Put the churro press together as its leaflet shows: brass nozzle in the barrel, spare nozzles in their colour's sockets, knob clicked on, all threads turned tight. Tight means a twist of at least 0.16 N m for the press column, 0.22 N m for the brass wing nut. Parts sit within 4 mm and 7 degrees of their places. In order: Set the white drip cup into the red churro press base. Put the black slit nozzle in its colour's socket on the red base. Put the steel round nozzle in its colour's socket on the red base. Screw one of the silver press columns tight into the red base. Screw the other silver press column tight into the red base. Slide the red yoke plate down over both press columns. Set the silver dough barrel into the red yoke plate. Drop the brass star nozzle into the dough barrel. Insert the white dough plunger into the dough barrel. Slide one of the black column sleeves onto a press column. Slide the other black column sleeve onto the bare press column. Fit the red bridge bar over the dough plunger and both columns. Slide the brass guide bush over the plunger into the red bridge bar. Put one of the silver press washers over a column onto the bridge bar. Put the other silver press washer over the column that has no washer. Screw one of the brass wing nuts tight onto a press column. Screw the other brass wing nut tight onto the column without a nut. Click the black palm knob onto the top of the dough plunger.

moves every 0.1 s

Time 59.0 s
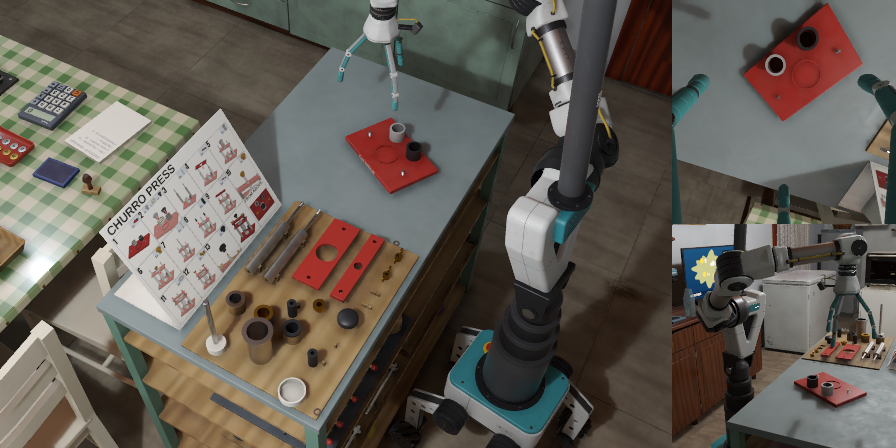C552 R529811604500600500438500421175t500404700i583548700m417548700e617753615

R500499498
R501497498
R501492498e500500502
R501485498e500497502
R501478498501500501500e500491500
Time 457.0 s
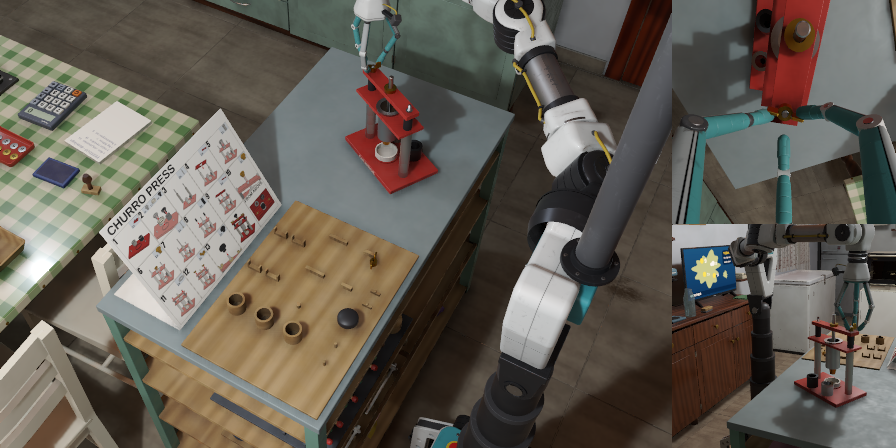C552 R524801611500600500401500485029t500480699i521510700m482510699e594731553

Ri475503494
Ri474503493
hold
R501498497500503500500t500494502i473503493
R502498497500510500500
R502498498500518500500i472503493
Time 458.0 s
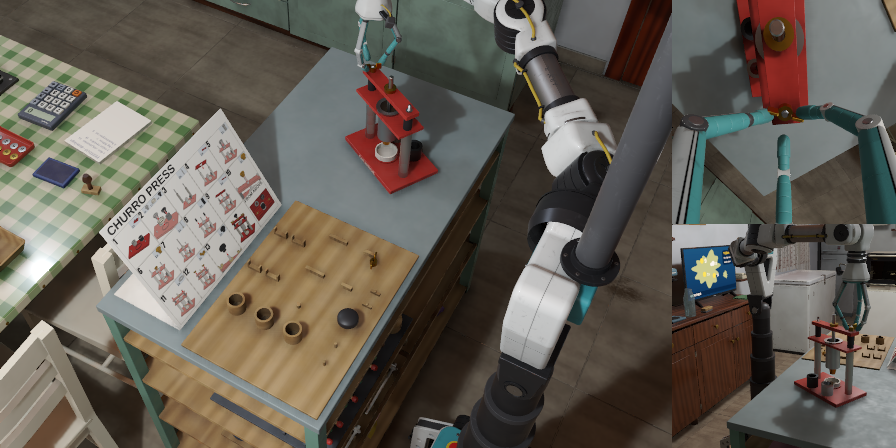C552 R524801611500600500401500512029t500480699i521510700m482510699e594731554

hold
Ri468503491
Ri467503490
Ri466503490
R500498495500498500500t500492502i465503490
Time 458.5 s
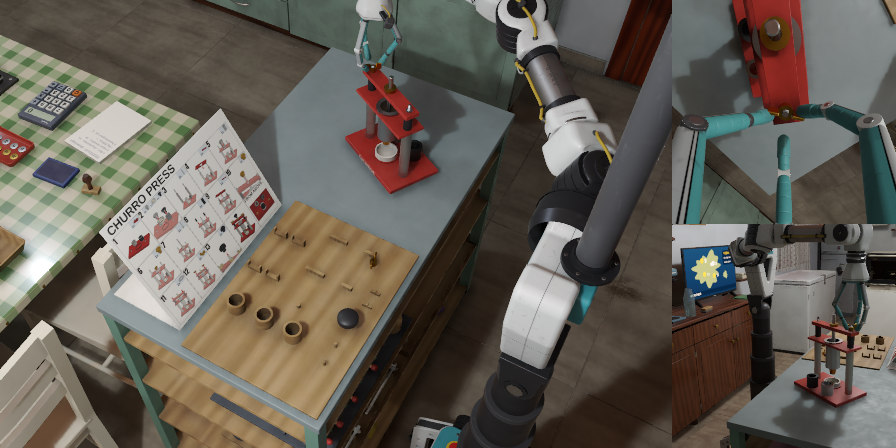C552 R525801611500600500401500514030t500480699i522510700m482510699e595731554

R499498494500488500500i464503489
R499496494500484500500i464503489
R499493495500485500500i464503489
R500488496
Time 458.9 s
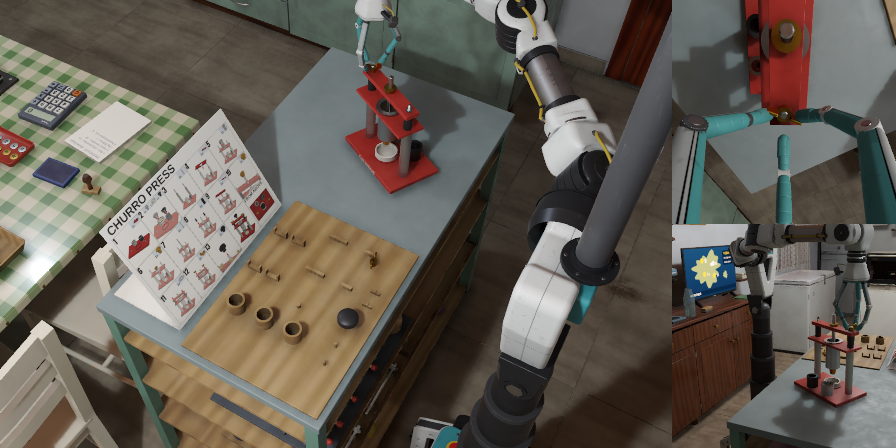C552 R524801610500600500400500497028t500479700i516511700m482510699e595731554

R501484497500497500500t500493501
R501482497
Rt500495500i470501489
Rt500498500i470499489
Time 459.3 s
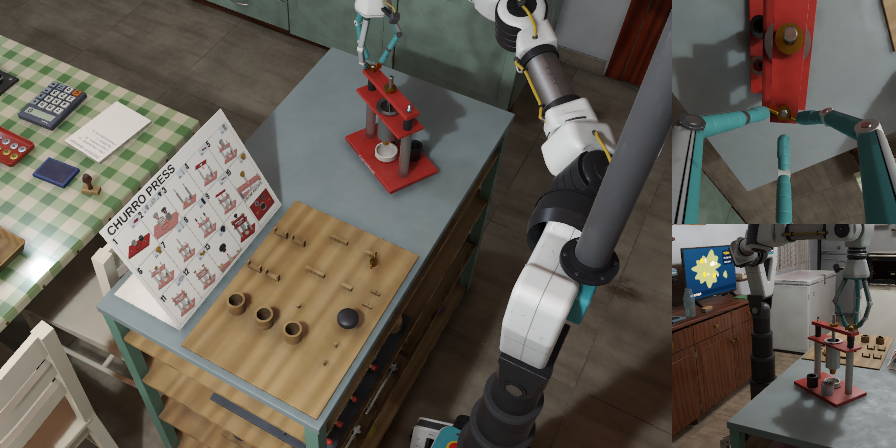C552 R524798610500600499400500495031t500473701i509516698m482510699e595730553

Rt500500499i471498489
Rt500504499i505497501
Rt500505499i521503508
Rt500504499i525499508
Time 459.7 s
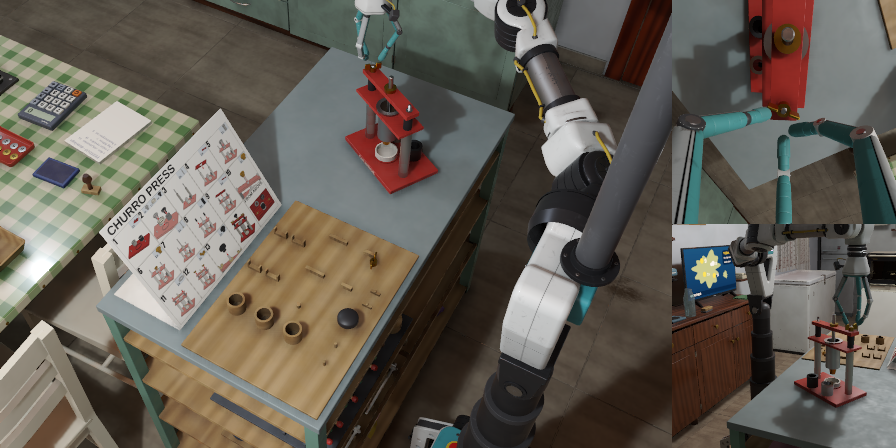C552 R524797610500600500400500496025t500478700i505514697m482510699e594729553

Rt500503500i517498505
R501495497501498500500t500501500i510498502m499501500
R501488497501494500500
R499486489500486500500t500499500i502500500
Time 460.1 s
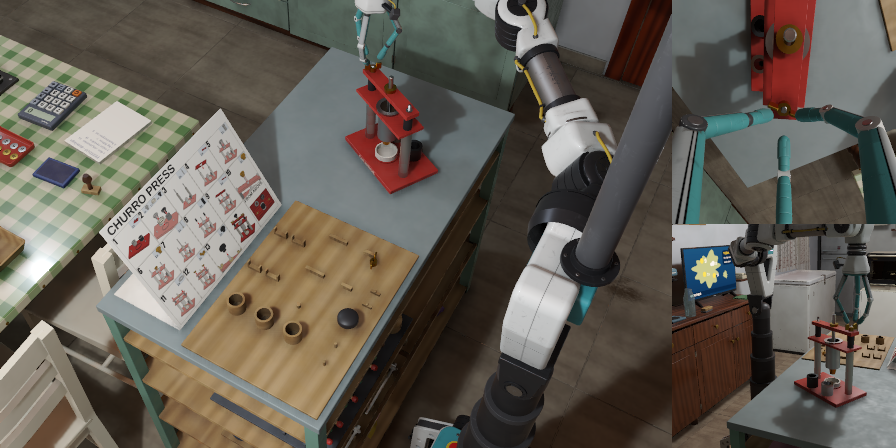C552 R524795610500600500400500493030t500479699i518511700m481511700e594729553

R497489476500475500500
R494500461500466500500e516495502
R491511448500460500500
R490521439500457500500
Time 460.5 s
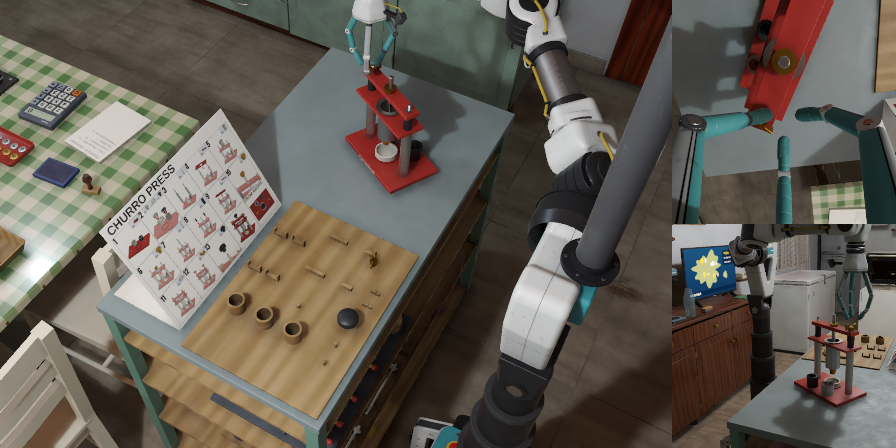C552 R522796598500600500410500457030t500479699i519511700m481511700e599726553

R488526434500456500500
R488528434500455500500
R489528433499454500500
R491528433499454500500
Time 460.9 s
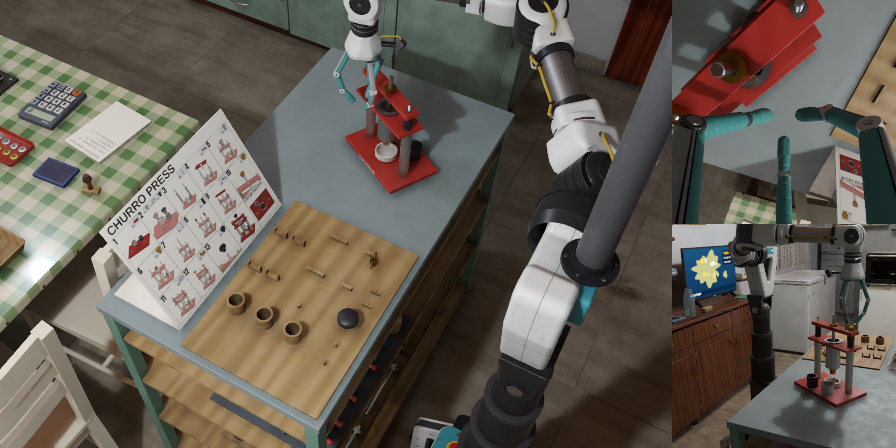C552 R518805578500600501442501418030t500479699i519511700m481511700e604728555

R493528433499454500500
R495528433499453500500
R499528433499453500500e498506501
R502528433499453500500e499506501
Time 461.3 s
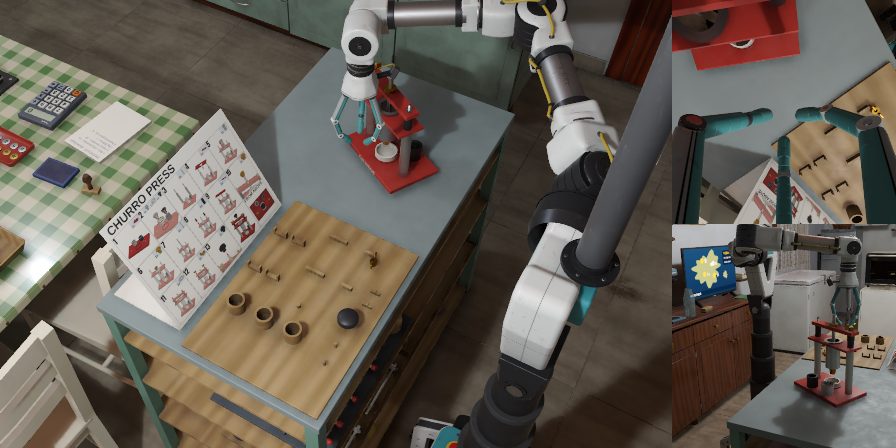C552 R516815556500600500492500400030t500479699i519511700m481511700e604731555

R505528433499454500500
R508529434500454500500
R510528434500454500500
R512528434499454500500
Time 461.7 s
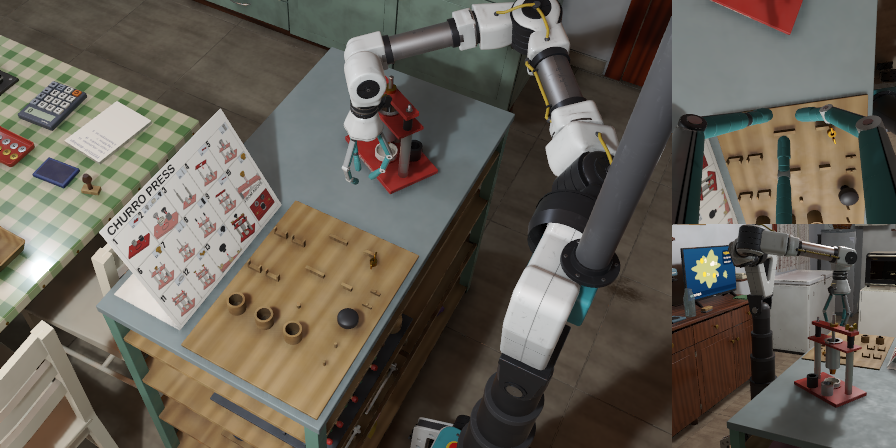C552 R518825535500600501543501410030t500479699i519511700m481511700e602733555

R514528434499454500500
R515529435499454500500e487507499
R515530436499453500500
R513534442500457500500
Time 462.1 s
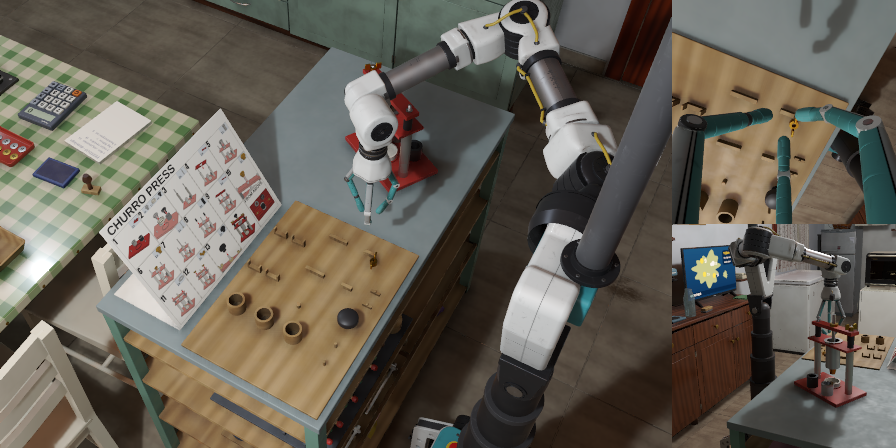C552 R522834515500600500582500443030t500479699i519511700m481511700e597735555

R511541451500465500500
R508544464499476500500
R506541478499487500500
R503531490
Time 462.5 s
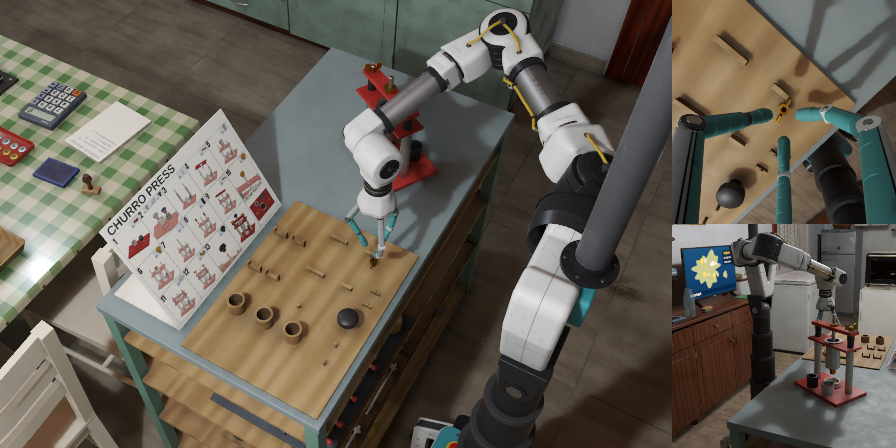C552 R524848503500600500594500467030t500479699i519511700m481511700e589741554

R502518496
hold
hold
hold
hold
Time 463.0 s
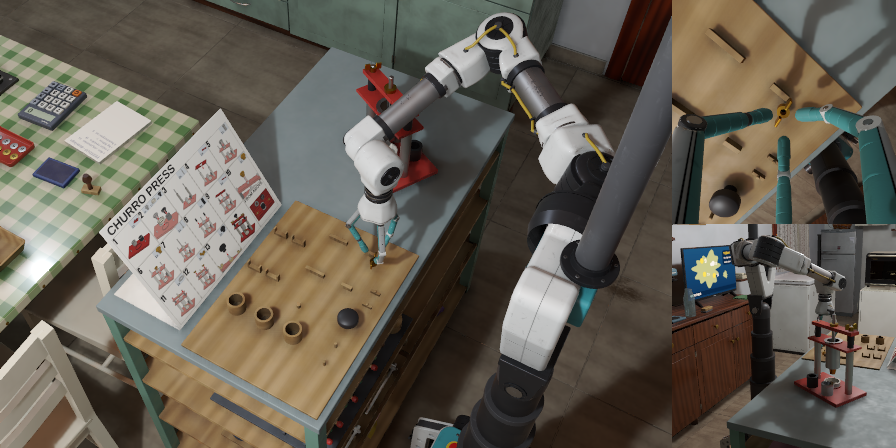C552 R525852503500600500595500468030t500479699i519511700m481511700e588743554

hold
hold
R499499499
hold
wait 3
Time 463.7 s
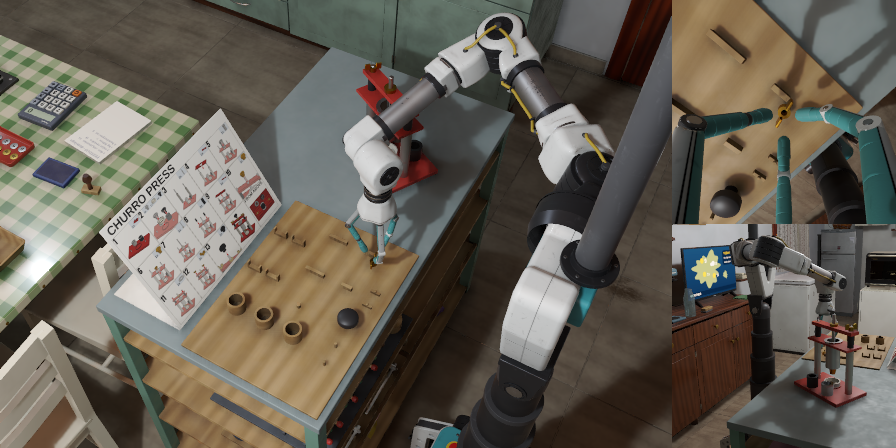C552 R524852503500600500595500468030t500479699i519511700m481511700e588743554

R501505499500501500500
R500512499
R500519499e496508499
R500522499501501500500
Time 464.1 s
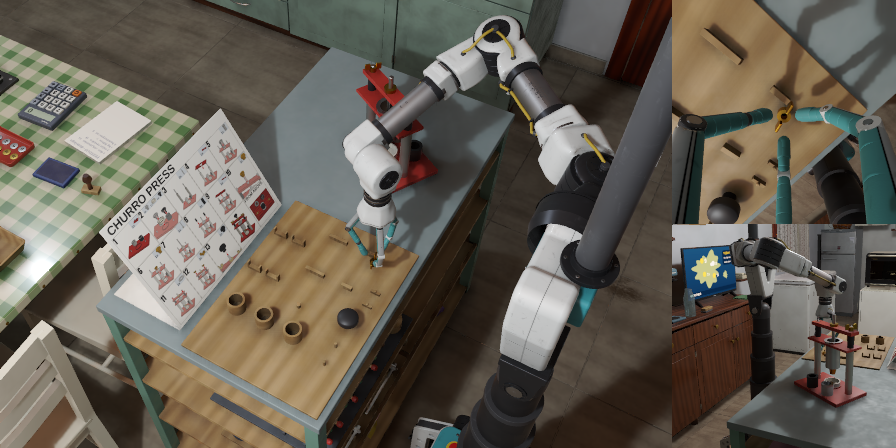C552 R524856503500600500594499467030t500479699i519511700m481511700e587745553

R500520499
R501516498
hold
R501504498
